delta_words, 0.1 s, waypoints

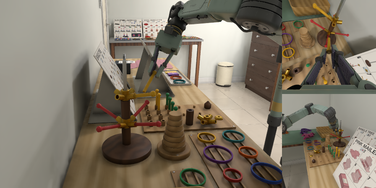R 48 193 760, -41 75 -51, -90 -25 35, 14. Base. Camera 399, 0 34 94, 100 0 0

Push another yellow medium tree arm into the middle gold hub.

R left 16 up 4 near 28 tipnear 13 cw 4 tipleft 5 close 14 B500500500
